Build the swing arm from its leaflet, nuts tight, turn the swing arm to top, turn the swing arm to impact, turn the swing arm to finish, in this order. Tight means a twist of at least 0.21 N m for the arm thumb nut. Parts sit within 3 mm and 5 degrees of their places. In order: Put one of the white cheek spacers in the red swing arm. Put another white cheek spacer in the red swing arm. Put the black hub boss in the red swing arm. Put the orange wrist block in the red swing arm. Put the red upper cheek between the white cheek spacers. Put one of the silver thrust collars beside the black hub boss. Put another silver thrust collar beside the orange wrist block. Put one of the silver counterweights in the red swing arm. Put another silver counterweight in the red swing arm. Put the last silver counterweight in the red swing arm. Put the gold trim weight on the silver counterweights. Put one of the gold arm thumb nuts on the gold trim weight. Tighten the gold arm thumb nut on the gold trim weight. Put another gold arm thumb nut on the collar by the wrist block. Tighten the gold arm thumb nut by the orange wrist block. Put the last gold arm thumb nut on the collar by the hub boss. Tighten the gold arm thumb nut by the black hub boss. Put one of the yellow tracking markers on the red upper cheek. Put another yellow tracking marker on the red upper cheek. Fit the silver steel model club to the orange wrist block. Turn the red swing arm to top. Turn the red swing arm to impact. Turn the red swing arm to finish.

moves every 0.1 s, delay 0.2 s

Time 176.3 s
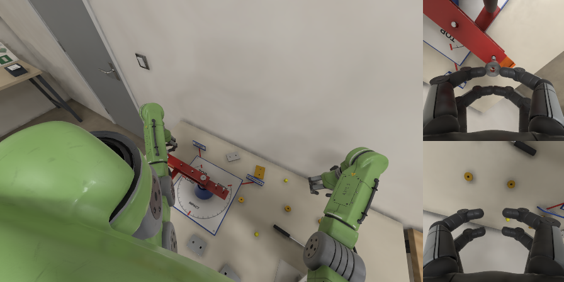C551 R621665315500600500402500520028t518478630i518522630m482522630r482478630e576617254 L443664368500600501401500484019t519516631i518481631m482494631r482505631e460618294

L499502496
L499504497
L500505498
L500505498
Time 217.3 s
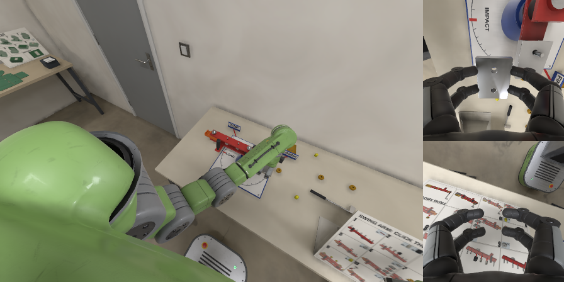C551 R650665234500600500402500520028t518478630i518522630m482522630r482478630e574613224 L571668350500600499552501586050t519533637i518468634m482468634r482533634e511612306

L512497521
L505503510
L501502503
hold
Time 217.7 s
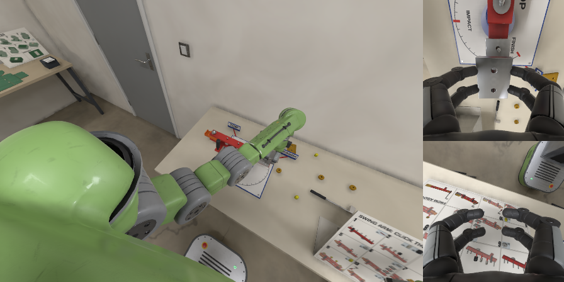C551 R650665234500600500402500520028t518478630i518522630m482522630r482478630e574614224 L578665361499600499551502586050t519533637i518468634m482468634r482533634e518604313

hold
hold
hold
hold
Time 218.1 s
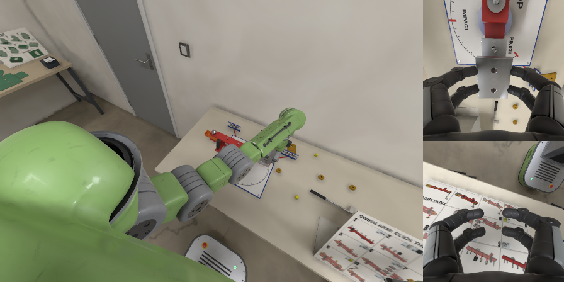C551 R650665234500600500402500520028t518478630i518522630m482522630r482478630e574614224 L579665362500600499551501586050t519533637i518468634m482468634r482533634e518604313

hold
hold
hold
hold
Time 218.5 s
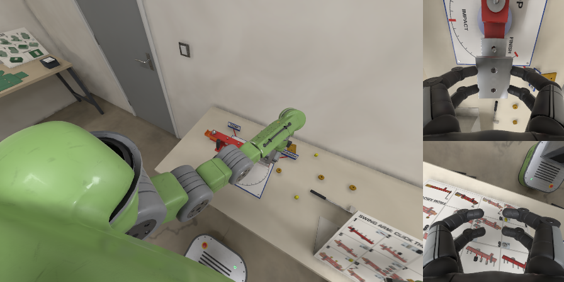C551 R650665234500600500402500520028t518478630i518522630m482522630r482478630e574614224 L579665362500600500551500586050t519533637i518468634m482468634r482533634e518604313

L498497499
hold
L498497499t500481492i500525491m500524492r500474491
hold
L498498499
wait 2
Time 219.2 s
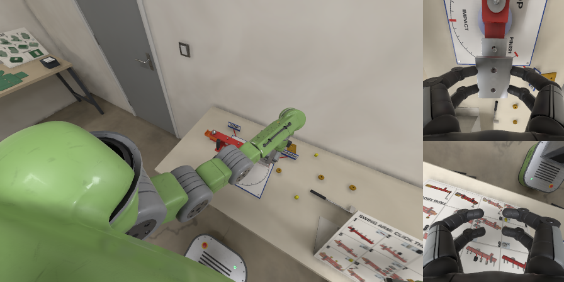C551 R650665234500600500402500520028t518478630i518522630m482522630r482478630e574614224 L578665362500600500551500586049t519533636i518467634m482467634r482533634e518604313

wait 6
L492498503
L487498506501501500500
L485500508
L488502506
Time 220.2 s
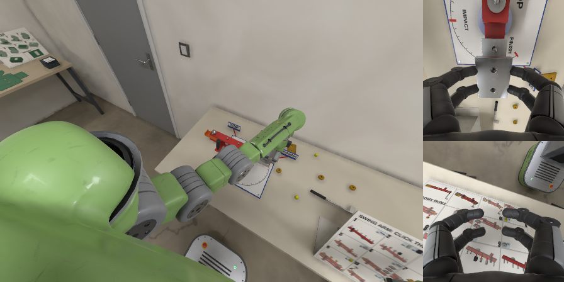C551 R650665234499600500402499520028t518478630i518522630m482522630r482478630e574614224 L577665362500600500552500586049t519532636i518467634m482467634r482533634e516605313

L492504503501500500500
L496505501
hold
L499499499
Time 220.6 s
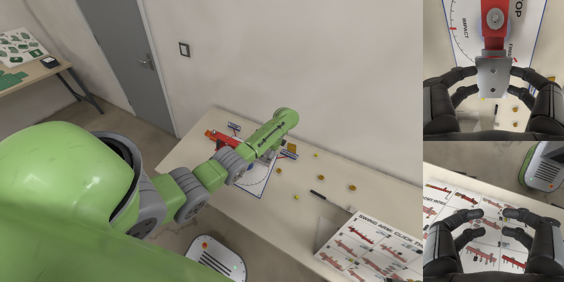C551 R650665234500600500402500520028t518478630i518522630m482522630r482478630e574614224 L573667365500600501552500585049t519532636i518467634m482467634r482533634e515607313

hold
hold
hold
L498500500
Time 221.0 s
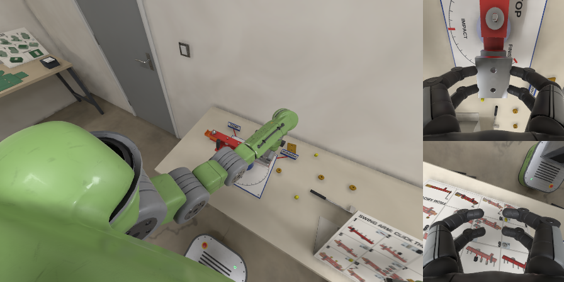C551 R650665234500600500402500520028t518478630i518522630m482522630r482478630e574614224 L573668365500600501552499585049t519532636i518467634m482467634r482533634e515607313

L498502500
L499503499
L499503499
L499503499
L498503499
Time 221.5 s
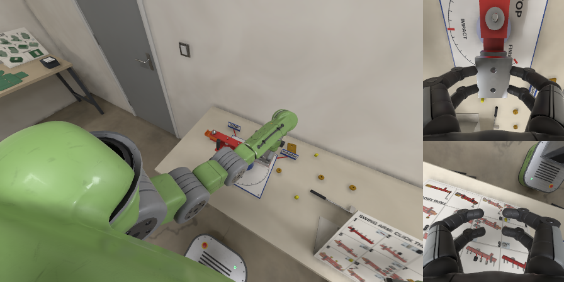C551 R650665234500600500402500520028t518478630i518522630m482522630r482478630e574614224 L573670365500600501552499585049t519532636i518467634m482467634r482533634e515608313

L498504499
L498504499
L498503500
L498503500
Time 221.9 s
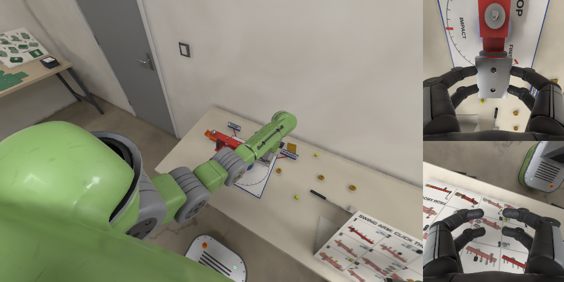C551 R650665234500600500402500520028t518478630i518522630m482522630r482478630e574614224 L573672365500600501552499585049t519532636i518467634m482467634r482533634e515608313

L498504499
L498504499
L498503499
L499503499
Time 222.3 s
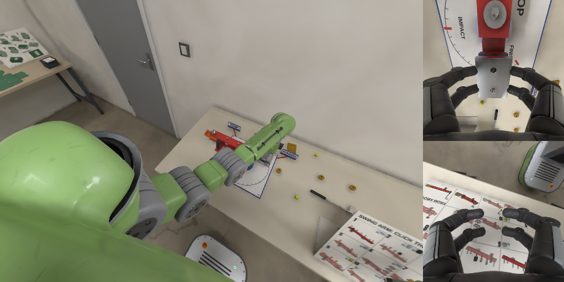C551 R650665234500600500402500520028t518478630i518522630m482522630r482478630e574614224 L573674365500600501552499585049t519532636i518467634m482467634r482533634e515609313

L499503499
L499503499
L498503500
L498503500
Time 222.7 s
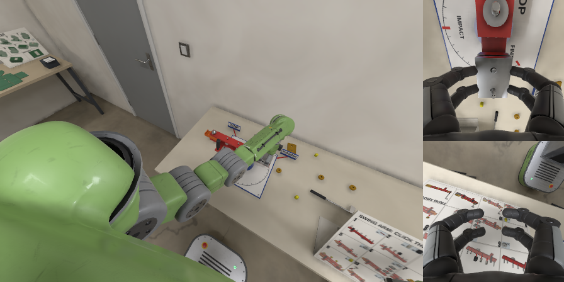C551 R650665234500600500402500520028t518478630i518522630m482522630r482478630e574614224 L573677365500600501552499585049t519532636i518467634m482467634r482533634e515609313

hold
hold
R503499488 L498500499t500487495i501520493m501520495r501481494
R509499475 L498499499t500495499i500507499m500507499r500493499
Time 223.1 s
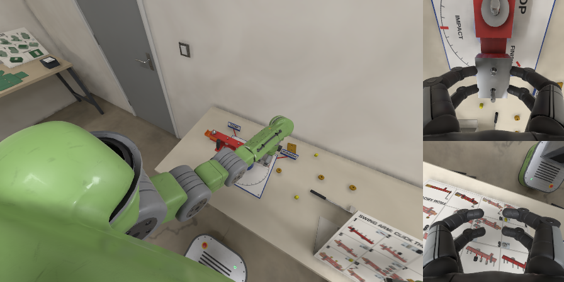C551 R650665234500600500402500520028t518478630i518522630m482522630r482478630e574614224 L573678365500600501552499585049t519532636i518467634m482467634r482533634e515609314

R514499461 Lt500500501i500500501m500500501r500500501
R518499454 L499498499t500500501i500499502m500499502r500501502
R520498449500501499500 Lt500501502i500500502r500500502
R519498450 L498496499500499500500
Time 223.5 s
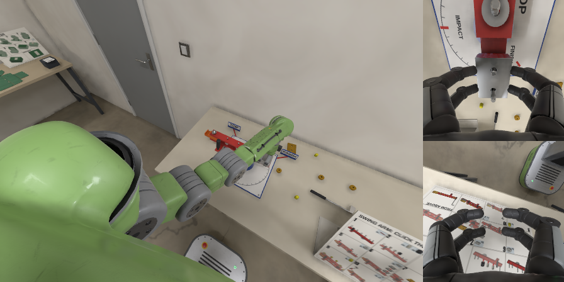C551 R653665225499600500402499520028t518478630i518522630m482522630r482478630e577613222 L574678365500600501552499585052t519534637i518466635m482466635r482534635e515609314

R517498455 L495486500500496500500i500501501m500501501
R514499461 L491476503500492500500
R510498470 L483474508500482500500i500501500m500501500
R506498478 L476480511499473500500t500501499i500499499m500500499r500500499
